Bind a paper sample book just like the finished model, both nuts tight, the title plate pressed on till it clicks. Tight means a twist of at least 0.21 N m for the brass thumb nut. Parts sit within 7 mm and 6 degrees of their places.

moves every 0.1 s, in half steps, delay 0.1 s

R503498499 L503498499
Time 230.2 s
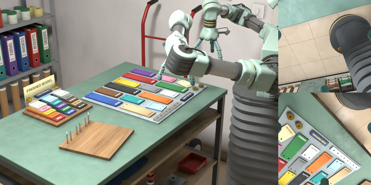C526 R581694751500600500461500408142t500418647i571541647m429541647e626656800 L538686669500600500539500592142t500582647i571459647m429459647e534640600

B501500503
B503500510
B505499520
R499498497 B508499531
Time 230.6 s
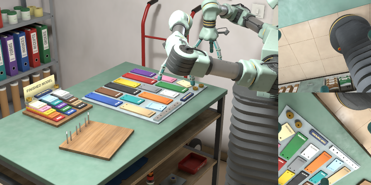C526 R578694750500600500464500407142t500418647i571541647m429541647e622656800 L537686667500600500536500593142t500582647i571459647m429459647e534640598

B511499542
B513500552
B515499561
B517499568
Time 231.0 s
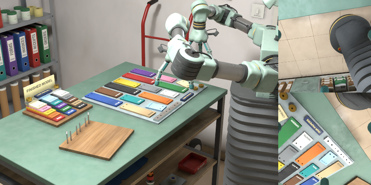C526 R562694742500600500476500403142t500418647i571541647m429541647e600656797 L533686654501600500523500597142t500582647i571459647m429459647e540640585

B520499575
B521500580
B522499584
B522499587
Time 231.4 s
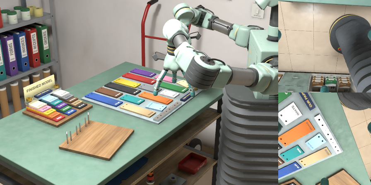C526 R540694724500600500498500400142t500418647i571541647m429541647e565656786 L530686632501600500502500600142t500582647i571459647m429459647e551640566

B523499589
B523500589
B522500587
L503498497 B521500584
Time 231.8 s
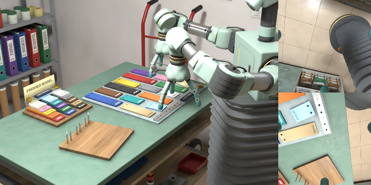C526 R520694699500600500522500402142t500418647i571541647m429541647e529656765 L533686607501600500478500598142t500582647i571459647m429459647e569640548

B520499579
B519499574
B517499567
B515499559
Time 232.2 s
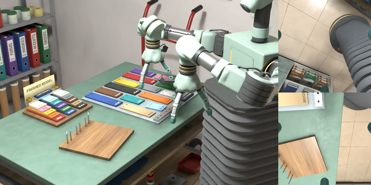C526 R508694674500600500542500409142t500418647i571541647m429541647e504656740 L540686586500600500458500591142t500582647i571459647m429459647e588640537

B513499550
B511499541
B508500530
B505500519
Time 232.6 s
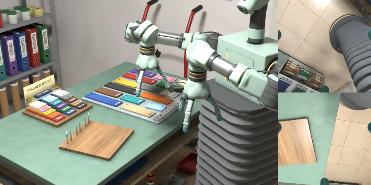C526 R504694658500600500552500415142t500418647i571541647m429541647e491656724 L546686576500600501448500585142t500582647i571459647m429459647e599640532

B502500509
hold
hold
hold
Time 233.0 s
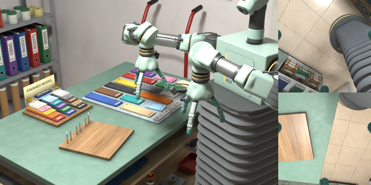C526 R504694657500600500554500416142t500418647i571541647m429541647e490656722 L547686574500600500446500584142t500582647i571459647m429459647e601640532

hold
hold
hold
hold
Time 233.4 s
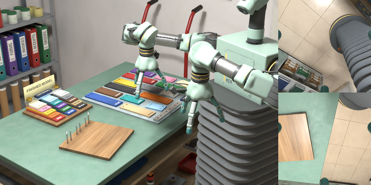C526 R504694656500600500554500416142t500418647i571541647m429541647e490656722 L546686574500600500446500584142t500582647i571459647m429459647e601640532

hold
R504498502 L504498502
R502508501e499510497 L502508501e497512501
R502524501e499528497 L502524501e497528501
R502544501e499546497 L502544501e497548501
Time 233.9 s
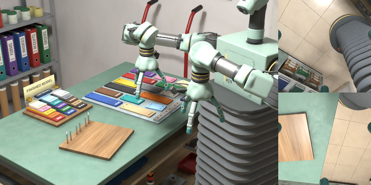C526 R504694657500600500554500416142t500418647i571541647m429541647e490657722 L547687574500600500446500584142t500582647i571459647m429459647e601642532

R502556501e499558497 L502558501e498558499
R502560501e499560497 L502560501e498560499
R502556501e499558497 L502556501e498558499
R504548502e499552497 L504546502e497552501
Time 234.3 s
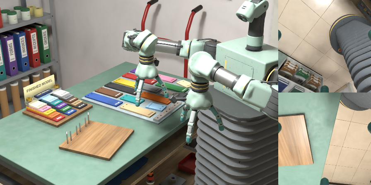C526 R504705657500600500553500416142t500418647i571541647m429541647e490667722 L546697574501600500446500584142t500582647i571459647m429459647e600652532

R504534502e500542496 L504534502e499542502
Le498522504
hold
R503496499
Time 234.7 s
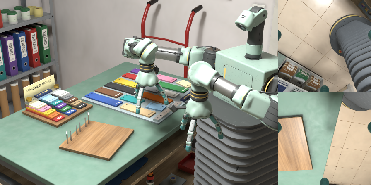C526 R504711657500600500553500415142t500418647i571541647m429541647e490673722 L547703574500600500446500584142t500582647i571459647m429459647e601657532

hold
hold
hold
R500498500
R492498503498504499500
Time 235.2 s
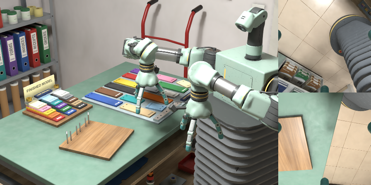C526 R504710657500600500554500416142t500418647i571541647m429541647e490673722 L547703574500600500446500584142t500582647i571459647m429459647e601657532

R472496510496512498500
R444494520494522500500
R413492537492534499500e511516550 L502498501
R384492559489546500500e517522563
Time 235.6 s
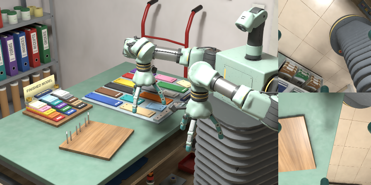C526 R497710658501600498546498411142t500418647i571541647m429541647e491673727 L547703574500600500446500584142t500582647i571459647m429459647e601657532

R362494589489556500500e525528584
R349498625491564501500e533526592
R348502664494568500500e541522598
R358508698496572500500e548518598
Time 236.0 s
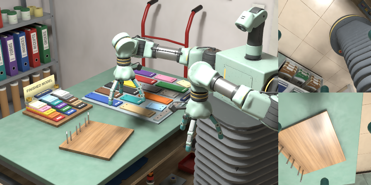C526 R473709674500600491514491401142t500418647i571541647m429541647e497678743 L546703574500600500446500584142t500582647i571459647m429459647e601657532

R377512724500574500500e555514597
R406514738503572499500e559512592
R436514738505568498500e559512581
R464512724507560499500e554506568
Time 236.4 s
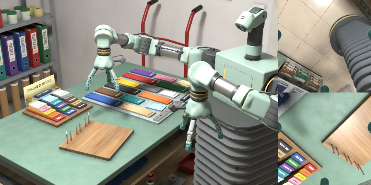C526 R452712713498600491471491405142t500418647i571541647m429541647e507680760 L546703575500600500446500584142t500582647i571459647m429459647e601657532

R487510694507550499500e546506556
R503506653507538499500e537500540
R508502603504526500500
R507500555
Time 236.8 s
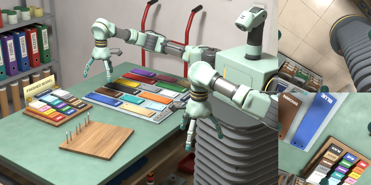C526 R449714746497600495445494417142t500418647i571541647m429541647e515680769 L546703575500600500446500584142t500582647i571459647m429459647e601657532

hold
hold
hold
hold
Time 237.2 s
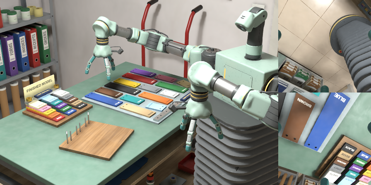C526 R450715751497600495442494419142t500418647i571541647m429541647e516680770 L546703574500600500446500584142t500582647i571459647m429459647e601657532

hold
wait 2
R505494498
hold
R507494499
